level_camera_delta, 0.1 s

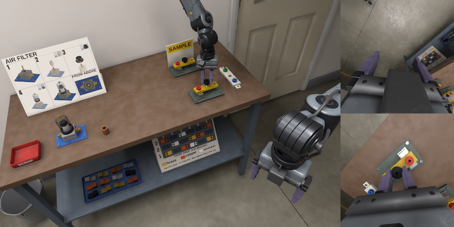R 101 795 950, -3 98 -18, -98 0 19, 29. L 203 599 295, 0 100 0, -77 0 64, 94. Base. Camera 882, -7 73 68, 100 10 0

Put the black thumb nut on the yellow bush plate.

R500504500500500500471 L500500500 B500500500
